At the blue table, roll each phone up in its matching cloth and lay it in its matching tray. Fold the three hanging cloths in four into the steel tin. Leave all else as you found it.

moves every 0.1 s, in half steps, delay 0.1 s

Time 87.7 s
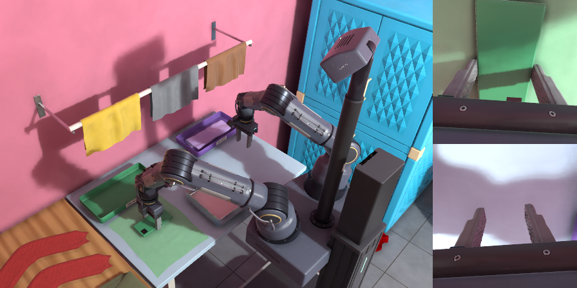C540 R536813621500600500430500571050e556710558 L443836526500600500570500428069e476720484

hold
L502500499
hold
hold
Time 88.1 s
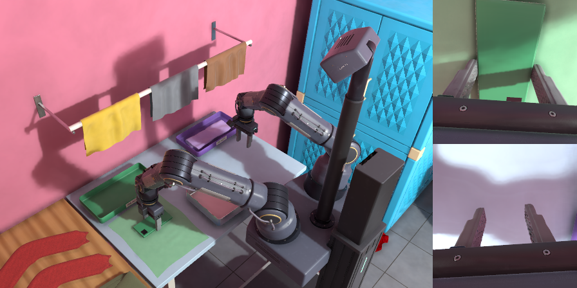C540 R536813621500600500430500571050e556710558 L443837526500600500570500428069e476720484

hold
hold
L502496501
hold
L502496501
hold
hold
L502496499500500500510
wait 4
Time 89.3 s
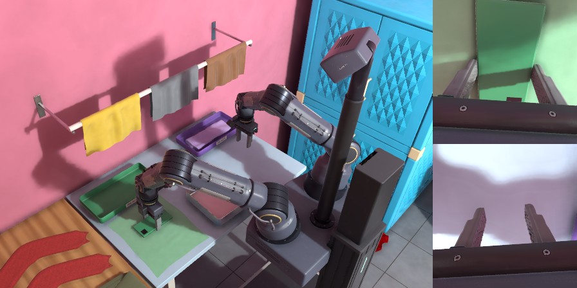C540 R536813621500600500430500571050e556710558 L443836526500600500570500428079e476720484

hold
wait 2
L504494501
L502490501
L502480499
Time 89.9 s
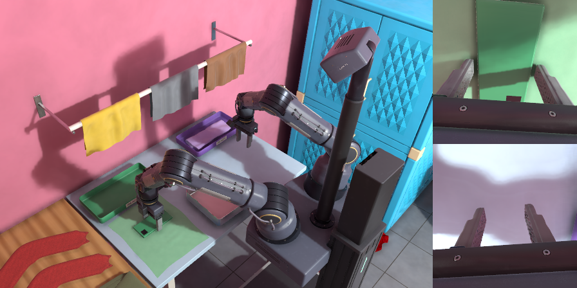C540 R536813621500600500430500571050e556710558 L443836526500600500570500428079e476720484

L499474498500500500497
L493470498
L482470496
L463474491
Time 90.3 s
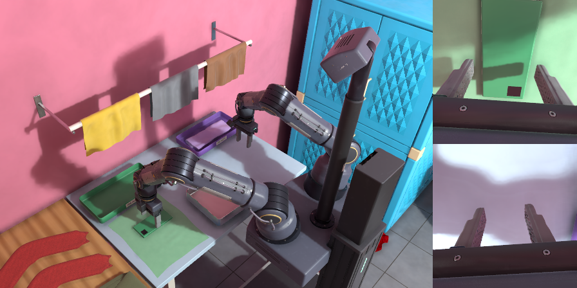C540 R536813621500600500430500571050e556710558 L441830525500600500570500428076e478717482

L443476488500500500485
R502498499 L435484488
L438492492500500500486e481536497
L441496497
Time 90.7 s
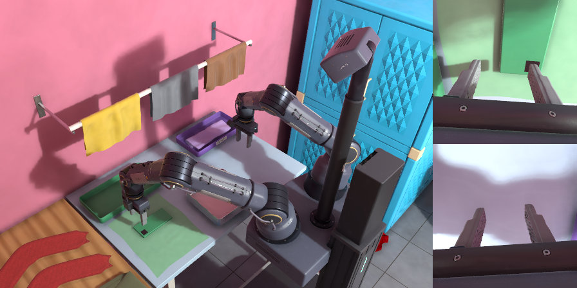C540 R536813621500600500430500571050e556710558 L427827523500600500570500428048e475722481

L441498497500498500491
L447498502
L453498504501500502496
L468498504
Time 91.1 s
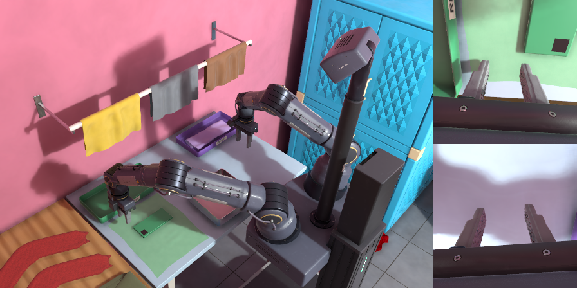C540 R536813621500600500430500571050e556710558 L415827524500600500570500429035e471730484

L484498502
L492498500
hold
hold
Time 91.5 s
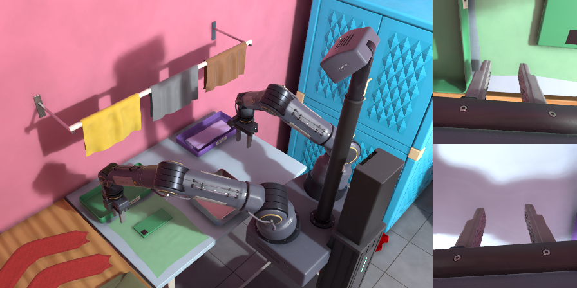C540 R536813621500600500430500571050e556710558 L412827524500600500570500429035e470732485

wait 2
L505498503 B500501500
L505498505 B500502500
L507496504 B500503500
L510496506 B500504500
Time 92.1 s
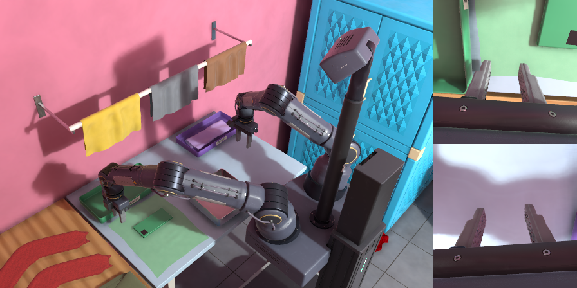C540 R536813620500600500430500571050e555710558 L413827524500600500570500429035e470732484

L510498508 B500506500
L511498510 B500507500
L513498511 B500508500
L516496512 B500508500
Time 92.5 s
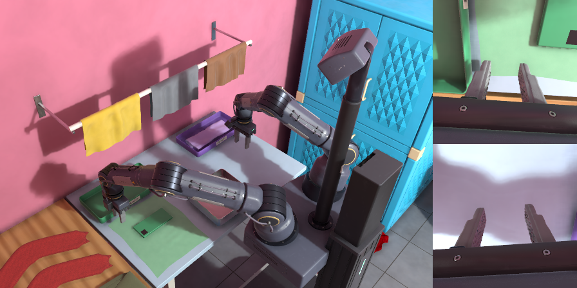C540 R534813618500600500430500571050e553710556 L412827524500600500570500429035e468731483

L518496514 B500509500
L518496514 B500510500
L518498514 B500511500
L519498518 B500512500
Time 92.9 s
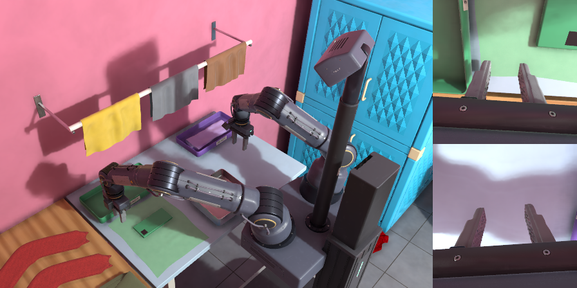C540 R531813615500600500430500571050e550710553 L413827524500600500570500429035e466729481

L522498519 B500512500
L524498519 B500513499
L524498519 B500514499
L524498521 B500515500
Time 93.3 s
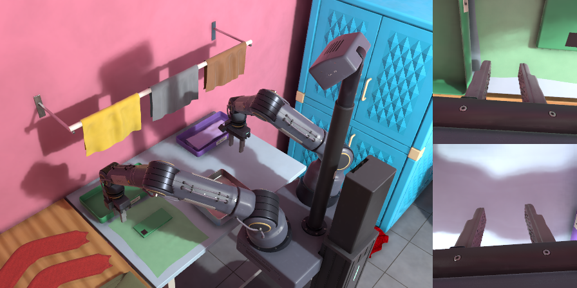C540 R527813611500600500430500571050e546710549 L413827525500600500570500429035e463727479

L525498522 B500516500
L527498522 B500516500
L527496522 B500516500
L527496522 B500516500
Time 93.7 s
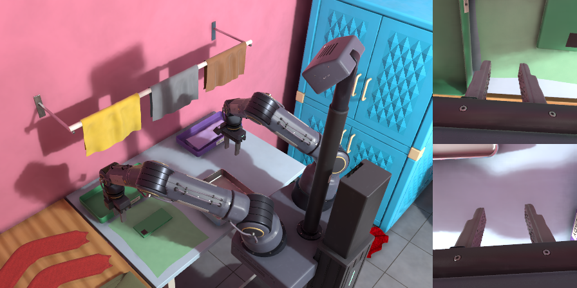C540 R521813606500600500430500571050e541710544 L413827525500600500570500429035e459725477

L527498524 B500517500
L527500524 B500517500
L529498525 B500517500
L529496525 B500517500
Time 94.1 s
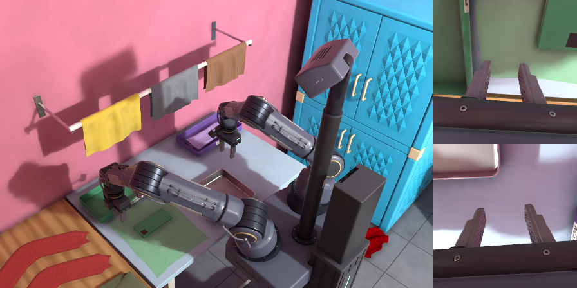C540 R516813601500600500430500571050e535710539 L413827525500600500570500429035e454724475

L527496524 B500517500
L529498523 B500517499
L527498522 B500517499
L527498524 B500517500
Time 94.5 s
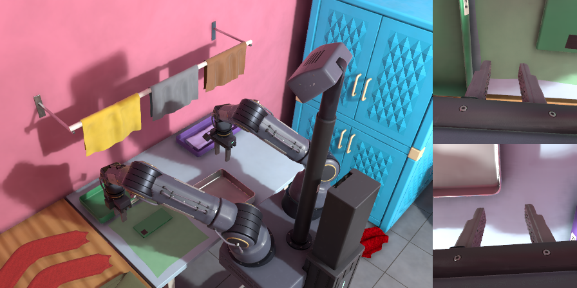C540 R511813596500600500430500571050e530710534 L414827525500600500570500429035e450722473

L527498522 B500516500
L527498522 B500516500
L527496522e501504510 B500516500
L524498521 B500515500
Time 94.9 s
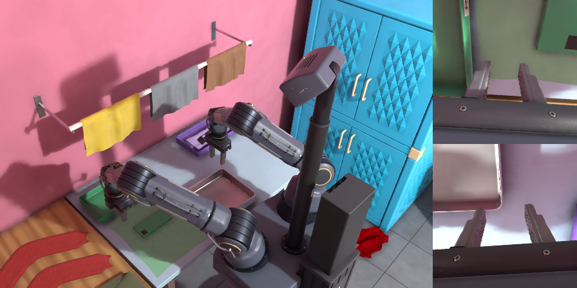C540 R506813592500600500430500571050e525710529 L414827525500600500570500429035e446721471

L524498521 B500514500
L524498521 B500514500
L524498519 B500514500
L521498517 B500513500
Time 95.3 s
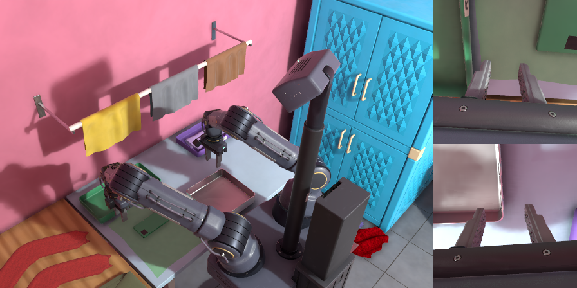C540 R501813587500600500430500571050e521710525 L414827525500600500570500429035e442721469

L519498516 B500511500
L519498516 B500510500
L519498516 B500510500
L516498512 B500510499
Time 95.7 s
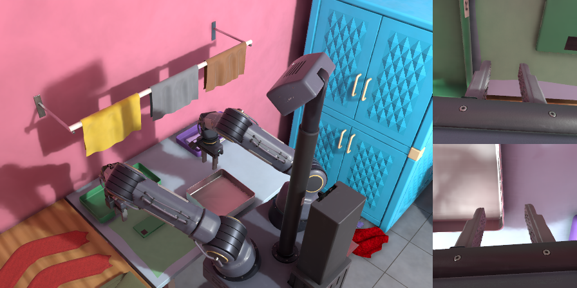C540 R498813584500600500430500571050e517710522 L414827526500600500570500429035e439721468

L513498511 B500509500
L513498511 B500507500
L512498507 B500506500
L512498507 B500505500
